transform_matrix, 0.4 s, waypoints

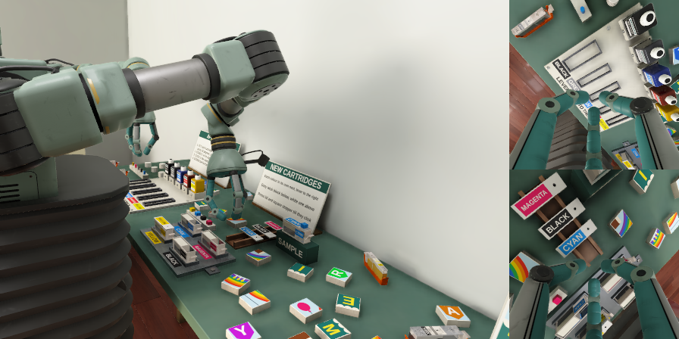R 459 -71 69, -6 -38 -92, -92 -34 20, 24, tips 0 -21 147, 17 10 146, -17 10 146. L 395 383 129, 0 0 -100, 100 -2 0, 17, tips 0 16 147, 14 -8 147, -14 -9 146. Base. Camera 42 -746 390, 56 79 -26, 82 -56 5
right matrix: 0.389 -0.919 -0.061 0.459 -0.859 -0.338 -0.384 -0.071 0.333 0.202 -0.921 0.069; gripper: 0.024; thumb: 0.000 -0.021 0.147; index: 0.017 0.010 0.146; middle: -0.017 0.010 0.146
left matrix: 0.015 1.000 0.002 0.395 1.000 -0.015 -0.001 0.383 -0.001 0.002 -1.000 0.129; gripper: 0.017; thumb: 0.000 0.016 0.147; index: 0.014 -0.008 0.147; middle: -0.014 -0.009 0.146
base: 0.000 0.000 0.000

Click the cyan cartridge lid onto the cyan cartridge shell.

right matrix: 0.497 -0.868 -0.013 0.499 -0.757 -0.426 -0.495 -0.097 0.424 0.255 -0.869 0.055; gripper: 0.033; thumb: 0.000 -0.024 0.146; index: 0.021 0.012 0.147; middle: -0.020 0.012 0.147
left matrix: 0.015 1.000 0.002 0.396 1.000 -0.015 -0.001 0.383 -0.001 0.002 -1.000 0.129; index: 0.014 -0.009 0.146
